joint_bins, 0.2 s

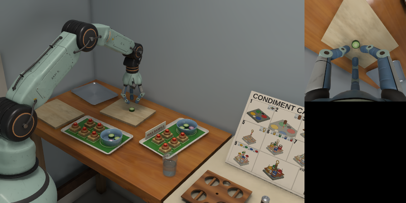R joints -2 44 68 0 59 -101, 603 25 873, -1 0 -100, -24 97 0, 30, tips 0 -24 147, 20 11 147, -20 11 146. Torso joints 236. Base. Camera -535 -900 1663, 72 51 -48, 59 -81 3

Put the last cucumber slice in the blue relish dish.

128 129 127 128 129 128 54 128 128 128 128 128 128 128 128 128 128 128 128 128
